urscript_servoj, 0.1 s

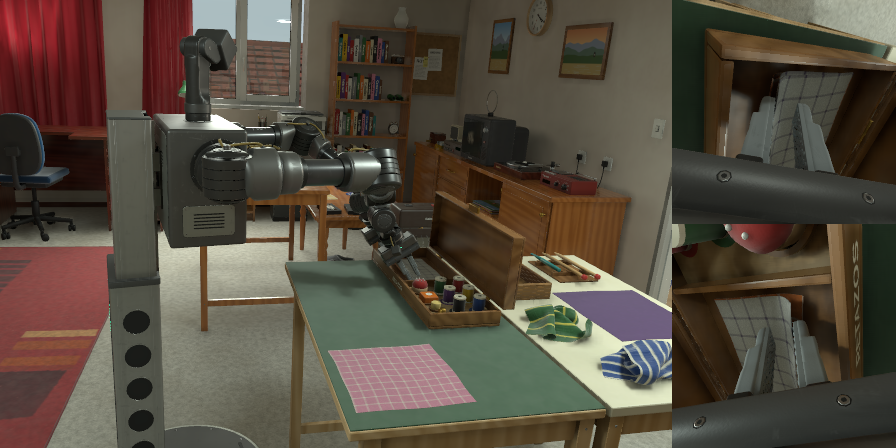R joints 91 -3 -118 70 -61 -22 84, 669 -43 45, 52 -9 -85, -84 14 -53, 18. L joints 93 17 -122 79 -41 -17 53, 702 151 45, 52 -8 -85, 84 -14 52, 18. Torso joints 696. Base. Camera -172 -1456 642, 37 89 -27, 93 -37 5
servoj([1.5892, -0.0490, -2.0571, 1.2290, -1.0622, -0.3767, 1.4713]) # right
rq_move(213) # right
servoj([1.6258, 0.2927, -2.1257, 1.3773, -0.7235, -0.2977, 0.9185]) # left
rq_move(213) # left
set_torso([0.696])
set_base([0.000, 0.000, 0.0000])

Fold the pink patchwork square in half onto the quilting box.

servoj([1.6117, -0.0440, -2.0540, 1.2791, -1.0850, -0.3794, 1.5132]) # right
servoj([1.6461, 0.3115, -2.1180, 1.4302, -0.7447, -0.3156, 0.9407]) # left
set_torso([0.701])
set_base([0.000, 0.000, -0.0001])
